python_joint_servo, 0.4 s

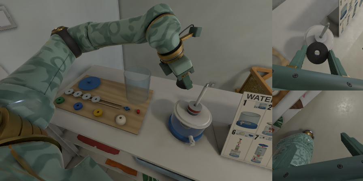R joints 21 79 -55 120 76 -72 74, 297 -386 736, 0 0 -100, -13 -99 0, 110. L joints 106 45 -80 117 -121 85 7, 507 97 1098, 41 -38 -83, -69 -73 0, 51. Torso joints 297. Base. Head 36 42. Camera 150 49 1338, 60 44 -67, 59 -81 0
right.servo_j([0.372, 1.380, -0.966, 2.097, 1.319, -1.261, 1.286])
right.gripper.move(0.110)
left.servo_j([1.854, 0.778, -1.400, 2.040, -2.105, 1.480, 0.123])
left.gripper.move(0.051)
torso.move(0.297)
base.move(0.000, 0.000, 0.000)
head.move(0.632, 0.738)

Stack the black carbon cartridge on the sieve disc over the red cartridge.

right.servo_j([0.372, 1.380, -0.966, 2.098, 1.319, -1.261, 1.286])
left.servo_j([1.900, 0.628, -1.395, 1.914, -2.114, 1.516, 0.152])
left.gripper.move(0.041)
head.move(0.630, 0.739)
